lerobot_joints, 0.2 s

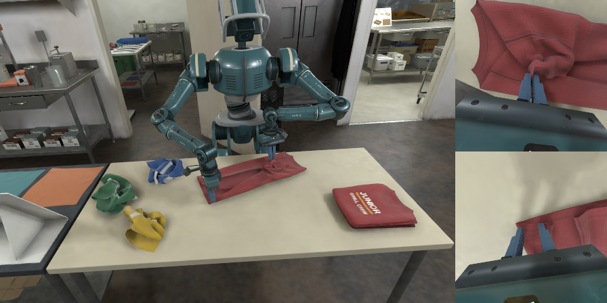R joints 60 31 -73 77 65 -84 -61, 523 -181 816, 1 0 -100, -97 -25 -1, 30. L joints 60 36 -92 129 51 -93 110, 306 108 843, 14 5 -99, 30 -95 -1, 4. Torso joints 418. Base. Camera 1312 -120 1524, -85 2 -53, 5 100 -5
{"right_j1.pos": 60.2, "right_j2.pos": 30.9, "right_j3.pos": -73.4, "right_j4.pos": 76.8, "right_j5.pos": 64.8, "right_j6.pos": -84.4, "right_j7.pos": -61.5, "right_grip.pos": 27, "left_j1.pos": 60.0, "left_j2.pos": 36.4, "left_j3.pos": -92.5, "left_j4.pos": 128.8, "left_j5.pos": 50.6, "left_j6.pos": -93.0, "left_j7.pos": 110.3, "left_grip.pos": 4, "t1.pos": 417.5, "forward.pos": 0.0, "left.pos": 0.0, "turn_left.pos": 0.0}

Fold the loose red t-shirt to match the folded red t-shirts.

{"right_j1.pos": 60.0, "right_j2.pos": 31.0, "right_j3.pos": -73.4, "right_j4.pos": 76.5, "right_j5.pos": 64.7, "right_j6.pos": -84.0, "right_j7.pos": -61.7, "right_grip.pos": 27, "left_j1.pos": 60.0, "left_j2.pos": 36.5, "left_j3.pos": -92.3, "left_j4.pos": 128.6, "left_j5.pos": 51.0, "left_j6.pos": -92.9, "left_j7.pos": 110.0, "left_grip.pos": 5, "t1.pos": 417.3, "forward.pos": -0.2, "left.pos": 0.0, "turn_left.pos": 0.0}
